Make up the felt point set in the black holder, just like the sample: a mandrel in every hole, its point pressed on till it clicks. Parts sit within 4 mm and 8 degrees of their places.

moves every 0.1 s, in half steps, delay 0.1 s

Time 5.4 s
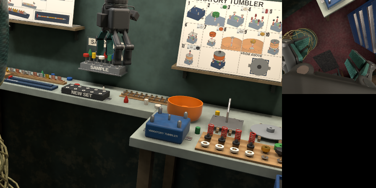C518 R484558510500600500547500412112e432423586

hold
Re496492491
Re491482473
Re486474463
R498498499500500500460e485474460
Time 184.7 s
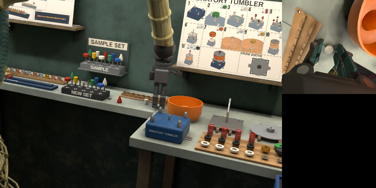C518 R528624619500600500493500400042e494471554

hold
hold
hold
R498500499500500500460
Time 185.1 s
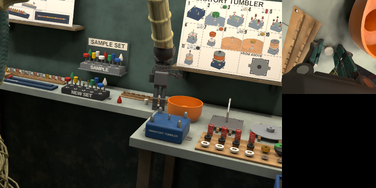C518 R528625619500600500493500400042e494472554

R498500499500500500460
R499500502500500500460
hold
hold
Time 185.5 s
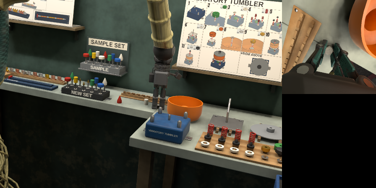C518 R528625619500600500493500400021e494472554

hold
R498490499
R498472499
R485452505500502500500e483462494
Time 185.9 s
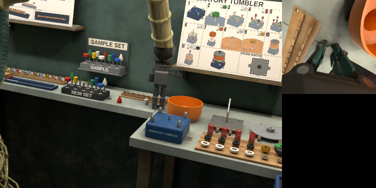C518 R528623618500600500493500400021e494470553

R462444511500506500500e472448506
R436444519500510500500e463438517
R417448523499510502500e456436524
R407454524499510502500
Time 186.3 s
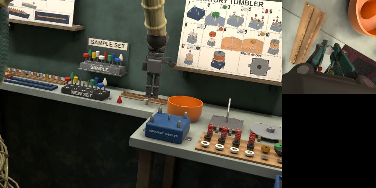C518 R516611622500600500487501401021e486457556

R401466525499508502500
R397472527499506502500e449450546
R399474528499506502500e446452551
R396474529499508502500
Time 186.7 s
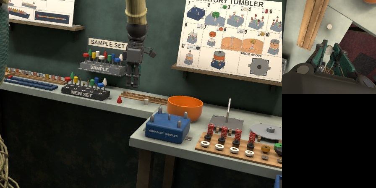C518 R494604627500600500482500402021e474445566

R396474529500508500500
R397476527500506500500e438460546
R397474527501506503500e437462543
R397478527501508503500
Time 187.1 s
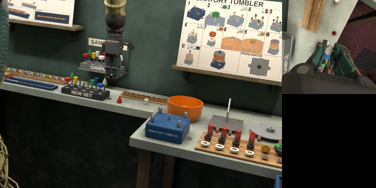C518 R472599633501600500476500403021e459436577

R397484527499508502500e448474538
R403498526500510500500e458488540
R414512524502510501500e463498547
R434528518501508503500e480512547
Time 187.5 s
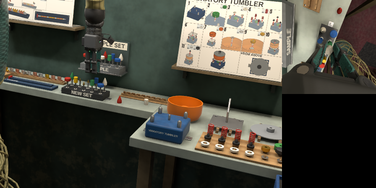C518 R451598638501600500469500405021e448432587

R466538512e499524539
R489538502e507526530
R500530500e505518522
R500516500500502500500e500510514
